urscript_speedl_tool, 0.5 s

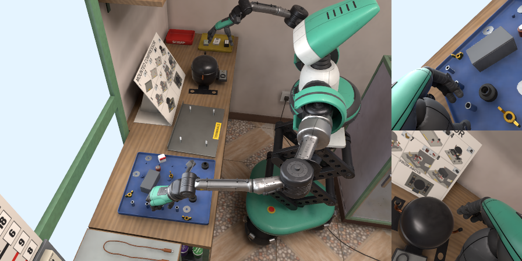R 130 806 1392, 0 100 0, -97 1 26, 96, tips 15 -12 123, 21 106 124, 4 106 125, -13 107 122, -28 104 102. L -122 994 559, -1 100 -1, 97 1 -25, 36, tips 15 -21 124, 24 -72 125, 6 -72 125, -10 -40 66, -21 -39 59. Base. Camera 1848, 0 73 69, 100 0 0

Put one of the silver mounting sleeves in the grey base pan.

speedl(in_tool([0.000, 0.000, 0.000, 0.00, 0.00, 0.00]), a=5) # right
rq_move(0) # right
set_thumb([0.000, 0.000, 0.000]) # right
set_index([0.000, 0.000, 0.000]) # right
set_middle([0.000, 0.000, 0.000]) # right
set_ring([0.000, 0.000, 0.000]) # right
set_little([0.000, 0.000, 0.000]) # right
speedl(in_tool([0.009, -0.008, 0.017, -0.02, 0.00, 0.02]), a=5) # left
rq_move(180) # left
set_thumb([0.000, -0.009, 0.000]) # left
set_index([0.000, 0.008, 0.000]) # left
set_middle([0.000, 0.007, 0.000]) # left
set_ring([0.000, 0.000, 0.000]) # left
set_little([0.000, 0.000, 0.000]) # left
set_base([0.000, 0.000, 0.000])
